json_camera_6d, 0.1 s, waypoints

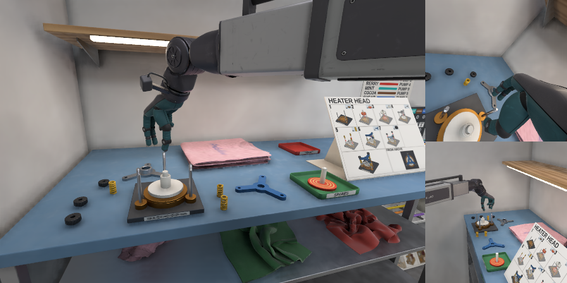R -141 4 514, -3 96 27, -70 -21 68, 48, tips 15 16 122, 24 79 123, 6 79 123, -9 31 78, -18 32 70. Base. Camera 291, 2 -96 -26
{"arm": {"position": [-0.141, 0.004, 0.514], "rotation": [-0.714, 0.172, -0.678, -0.699, -0.213, 0.682], "gripper": 0.048, "thumb": [0.015, 0.016, 0.122], "index": [0.024, 0.079, 0.123], "middle": [0.006, 0.079, 0.123], "ring": [-0.009, 0.031, 0.078], "little": [-0.018, 0.032, 0.070]}, "base": [0.000, 0.000, 0.000]}

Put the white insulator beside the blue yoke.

{"arm": {"position": [-0.121, 0.027, 0.486], "rotation": [-0.731, 0.166, -0.662, -0.682, -0.211, 0.700], "gripper": 0.048, "thumb": [0.015, 0.015, 0.122], "index": [0.024, 0.079, 0.123], "middle": [0.006, 0.079, 0.123], "ring": [-0.009, 0.031, 0.077], "little": [-0.018, 0.032, 0.070]}, "base": [0.000, 0.000, 0.000]}
